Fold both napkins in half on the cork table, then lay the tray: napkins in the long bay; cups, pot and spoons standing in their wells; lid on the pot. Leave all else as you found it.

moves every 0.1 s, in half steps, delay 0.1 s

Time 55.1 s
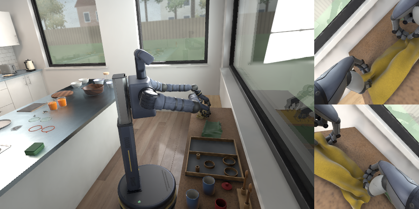C522 R595689632503600500600498491000t517547617i522560622m506560621r490541563l479540557e556631554 L606689677503600499409503542023t515469623i524431625m506430625r490460564l479461557e506639707

R498502502499500496500t500504500i500495500m500495500r500501499l500500499 Lt501490498i499506498m500505498r500500501l500499500
R500504500497500496500t501518493i499489497m500488496r500500497 L498508502500500498500t502478493i498512497m500511496r500500498l500499498
Rt501515495r500500497 Lt503470487i498516495m499515494r500500497
R498504500500500498500t500504500i500495499m500497500r500500497l501501498 L500504500497500496500i499512496m499512495l501500497
Rt499499501i500497500m500499501l501501498 Lt502488495i499509497m500507498r500500497
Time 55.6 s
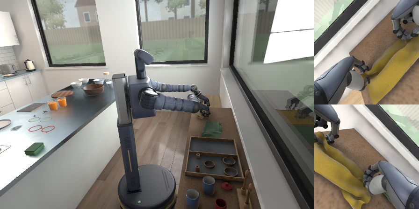C522 R595689632506600499599494491000t517546619i523558624m506556622r490540562l479540556e556631555 L606689677505600498409506542000t516453618i522440623m506441622r491460563l479460557e505640707

Rt499496502i500498500m500500501r500500497l500501498 Lt501493497i499508498m500504499l500500498
R500504502t499495502i500498500m500500501l500500498 Lt500496499i499506499m500503500r499500497l500500498
Rt499494502i500499500m500501501r499501498l500500498 Lt500500501i500504499m500501500r499500497l500500498
Rt499494502l500500499 Lt499503502i500503500m500500501l500499498
Rt499494502i500501501r500501501l500500501 Lt499505503i500501500m500499501r500499498l500499498
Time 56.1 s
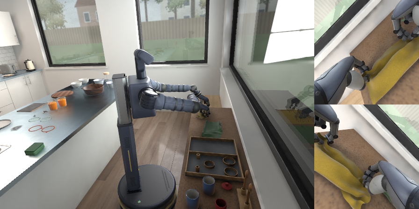C522 R595689632507600499599493491000t516543621i523557624m506556624r490541558l479541553e555631555 L606689677507600497409507542000t516453619i523440624m506442623r490460559l479460554e504640707

Rm500502501r500500503l500499503 Lt499506502m500499501
Rt499494503r500499504 Lt499505502m500499501r500498500l500499500
Rt499494502l501499503 Lt500505502i501499501m500498501r500499501l500500502
Ri501501500r500500502 Lt500505502r500500503
Rr500500502l500500502 Lt500506502l501501503
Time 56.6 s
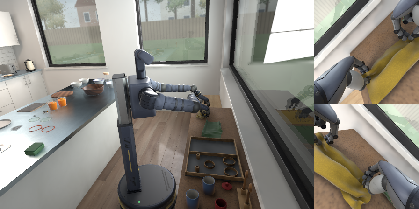C522 R595689632507600500599493491001t516542622i523557625m506558625r490541562l478540556e556631555 L606689677507600497409508542002t515458622i523441624m506440624r490458558l478459553e504640707

Lr500501503l501501503
Rr500500502 Lr500500503
Rl501500501 Ll500501502
L498504500500500498500t500501501i500501500m500502500l500500501
L498500502497500494500t500496499i499503499m500504499r500500498l500499499
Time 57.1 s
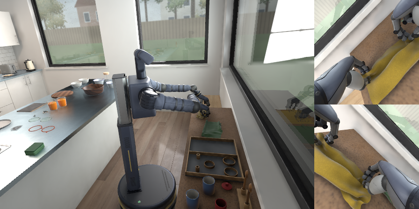C522 R595689632507600499599493491001t516542622i524558625m506558625r490541564l478540558e556631555 L606689677507600497409508542004t515459622i524440625m506439625r490459563l479460557e504640707

L498498502497500492500t501495499i499504499r500500497l501499498
L500496502497500492500t501495499i499504499m500503499l501499498e490494510
L500496500497500494500m500502499r500500497l500500498e493496507
Li500503499m500502499l500500498
L506498499t500496498i500504499m500503499r500499497l500500498
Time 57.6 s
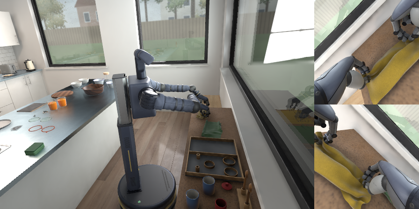C522 R595689632507600499599493491001t515542622i524558625m506558625r490541565l479540558e556631555 L605688677512599495410514542000t516456622i523443625m506443624r490459560l479459555e501640709

L514492498l500499498
L519490495l500499498
L521490494r499499499
L515494495r499499499
hold
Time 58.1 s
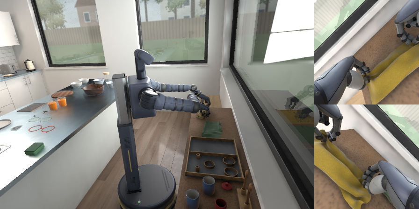C522 R595689632507600499599493491001t515542622i524558625m506558625r490541565l479540558e556631555 L609686677513599494410514542000t515457622i523444625m506444623r490458557l478459552e505640707

Lt501495499r500499499
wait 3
Lt501495498i499504499
L502502502
hold
hold
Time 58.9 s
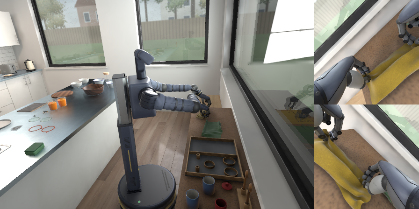C522 R595689632507600499599493491001t515542622i524558625m506558625r490541565l479540558e556631555 L610686677513599494410514542000t516456622i523443625m506444624r490457556l478459551e505640707

hold
R506506497
R513506496
R521506494
R529506491
R533508488t500494501i500505501m500505501r500499501l500499501
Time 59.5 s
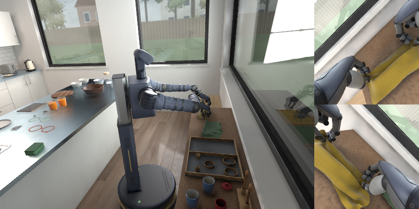C522 R597688632507600500599493491008t515535624i524558625m506558625r490541565l479540558e556631555 L610686677513599494410514541000t516456622i523444625m506444624r490457556l478459551e505640707

R534510486t500495500
R530512487
Rl500500501
Rt498510499
R504502499500500500500t498513498
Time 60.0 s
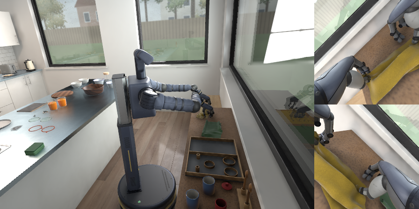C522 R602688631506600500599494492028t517520625i524563626m506563626r490540566l479539559e556630554 L610686677513599494410514541000t516456622i523444625m506444624r490457556l478459551e505640707

Rt497515498
Rt498511498
Rt500504499
hold
Rt501499500
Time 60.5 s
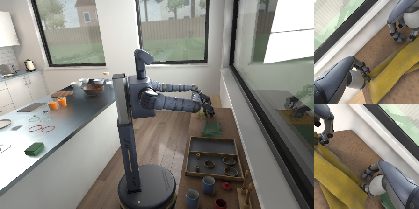C522 R603688631506600500599494491014t514534623i524563626m506563626r490540566l479539560e556630554 L610686676513599494410514542000t516456622i523444625m506444624r490457556l478459551e506640707

R500500502t501497501i500501500m500501500
R506498499500500502500t501494501i500503500m500503500
R517492493501500504500t501496501i500501500m500501500
R511486492499500504500t501488500i500509499m500508499
R494480499499500504500t500483500i500516499m500516499
R479482506501500504500t500481500i500519500m500519500
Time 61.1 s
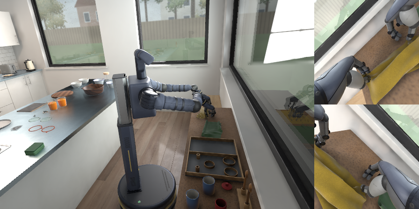C522 R605687630503600500600497491024t515527624i524566626m506566626r490540566l479539560e556629554 L610686677513599494410514542000t516456622i523444625m506444624r490457556l478459551e505640707

R471488507
R476496504
R490500502
hold
hold
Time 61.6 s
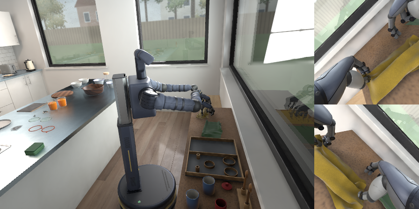C522 R599684631502600500600498491061t515509624i524585626m506585626r490540566l479539560e557629554 L610686677513599494410514542000t516456622i523444625m506444624r490457556l478459551e505640707

R495516505t500503500i500499500m500498500
R489528508t500507500i500495500m500495500
R493528505
R498518502t500505500i500495500m500495500
Rt500499500i500499500m500498500
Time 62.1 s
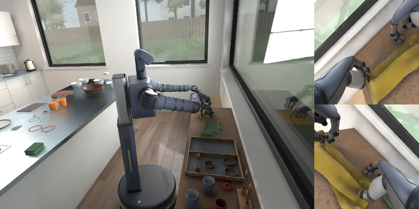C522 R598688632502600500600498491052t515513624i524580626m506581626r490540566l479539560e555631555 L610686677513599494410514542000t516456622i523444625m506444624r490457556l478459551e505640707

R500510498t501507500i500497500m500496499l500500499
Rt501502500i500496500m500496500l500501500
Rt501504500i500495500m500495500
Rt501505500i500495500m500495500
R502510498499500496500t501509500i500494500m500495500
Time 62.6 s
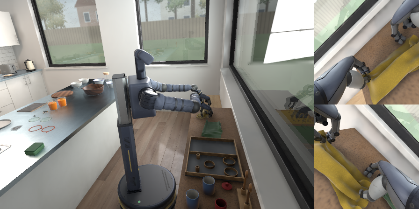C522 R598688632501600500600499492045t514515624i524575626m506574625r490540566l478540560e555632555 L610686676513599494410514542000t516456622i523444625m506444624r490457556l478459551e505640707

Rt501505500i500498500m500499500l500499500
R502510498499500494500t502511499i499495499m500495499r500501499l500500498
Rt501501500i500496500m500496500r500500501l501500500
R504510497497502494500t502508499i500496499m500497499r500501500l501500500
R503512495497502494500t502519497i500492498m500494498r500500498l500500498
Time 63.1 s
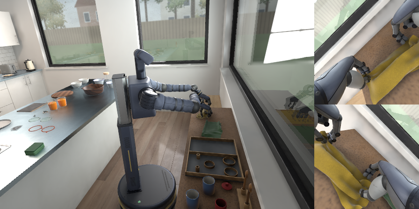C522 R597688633504600500600496492037t514516624i523568625m506568625r490540566l479539559e555632555 L610686676513599494410514542000t516456622i523444625m506444624r490457556l478459551e505640707

R504512497499500494500t501502500i500498500m501498500r500500501l500499500e502496500
Rt502513498i499495499m500495499r500500499l500500499e502498498
Rt501498501i500501502m500500502r500500502l500500502
R503512495t502509499i500499500m500498500r499500500l500500501
Rt503522495i499493498m500493497r500500498l500500498
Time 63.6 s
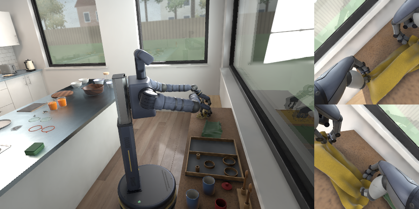C522 R598688633506600500600494492028t514521624i523563625m506564625r490540566l479539559e556631555 L610686676513599494410514542000t516456622i523444625m506444624r490457556l478459551e505640707

Rt501502500i501500500m500499500r500500501l501500500
Rt501509499i500496499m500496499r500500499l501500500
Rt502515496i499491498m500492498r500501498l500501498
Rt503525491i498485495m499486494r500500497l500500497
Ri498487496m499488495r500500497l501500497
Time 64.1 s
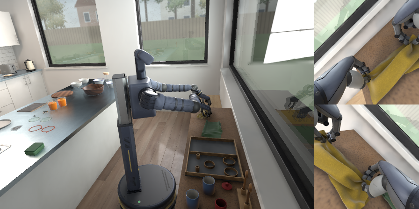C522 R598689632506600500599494492001t516539621i523555623m506555622r490541564l479540557e556631555 L610686676513599494410514542000t516456622i523444625m506444624r490457556l478459551e505640707

R500500500t501511496i499491498m500494498r500500497l501501498
Rt501512496m500494498l501501498
Rt501514495i498490497m500492498r500500497l500500498
Rt501515494i498489496m499491497r500501497l500500498
Rt501516494l500500498
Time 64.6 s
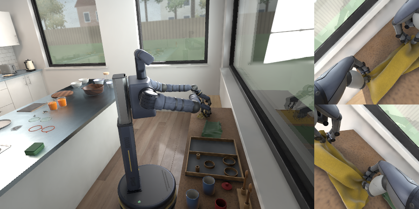C522 R598689632507600500599493492000t516539622i523554624m506552623r490540559l479540553e556631555 L610686676513599494410514542000t516456622i523444625m506444624r490457556l478459551e505640707

R500500500t501517494i498488496m499491496r500501498l500501498
Rr500501498
Rt502518493l500501499
Rt502519492i498487495m499490495r499501499
Rt502519493i498488495
R500504500t501513496i499493497m500496498r500500501l500500501
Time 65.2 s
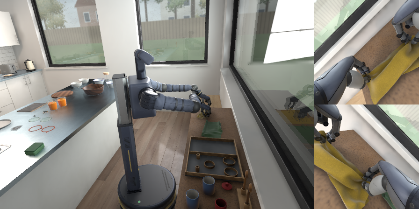C522 R598689632507600500599493492000t516538622i523553625m506551624r490542556l478541551e556631555 L610686677513599494410514542000t516456622i523444625m506444624r490457556l478459551e505640707

R500508500500500502500t500503500i500501499m501503500r500499504l500499503
Rt499493501i501510500m502511501r500500506l500499505
R500508498500500500500t499491502i501511500m501512501r500499505l500499504
Rt499489502i500510501r500500502
Rt499489502m500504500r500500502l500500502
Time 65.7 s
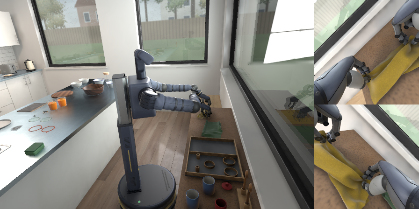C522 R598689632506600500599494492008t516537623i524560625m506560625r490541562l478540556e555631555 L610686676513599494410514542000t516456622i523444625m506444624r490457556l478459551e505640707

Rt498488502i500501500r500500502
Rt498487503i500499500
Rt498487503m500499500r500500502l501500501
Rt498494503i500496500m500497501r500499502l501499502
R496504501499500496500t499498502i500495500m500496501
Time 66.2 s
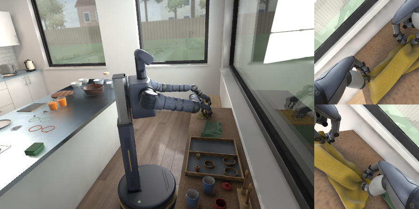C522 R598689632507600500599493491014t516535623i524563625m506564625r490541565l478540558e556631555 L610686676513599494410514542000t516456622i523444625m506444624r490457556l478459551e505640707

R494502501499500492500t499500501i500495500m500495500
R496502499498500490500t499502501i500495500m500494500
R498500498498500490500t499502501i500494500m500494500
Rt499502501i500494500m500494500
R500500500t499504500i500494500m500494500
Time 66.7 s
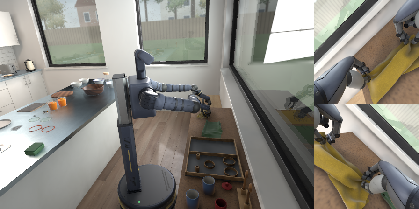C522 R598688632514599499599486492003t516538625i524556626m506556626r490540566l479539559e555631555 L610686677513599494410514542000t516456622i523444625m506444624r490457556l478459551e505640707

R500498500t499506500i500493499m500493499
R502494498t499507499i500492498m500493499
R502488498t500506499i499495498m500497498
R500486500t500511497i498494498m499494497r500500499l500500499
Rt501516494i497492497m498491495r500500497l500500497
